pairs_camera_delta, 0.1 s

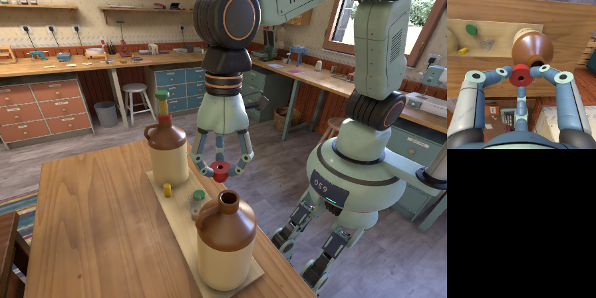R -5 34 431, -3 86 51, 6 51 -86, 33, tips 0 -25 144, 20 13 144, -22 13 145. Base. Camera 569, 4 -83 -55

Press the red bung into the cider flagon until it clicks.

position x=+14 y=+4 z=-32 rotation rx=+0.2 ry=+0.1 rz=-0.1 grip=-15 thumb thumb_x=+0 thumb_y=+38 thumb_z=-26 index index_x=-43 index_y=-26 index_z=-42 middle middle_x=+45 middle_y=-27 middle_z=-44 | base forward=+0 left=+0 turn_left=+0.0
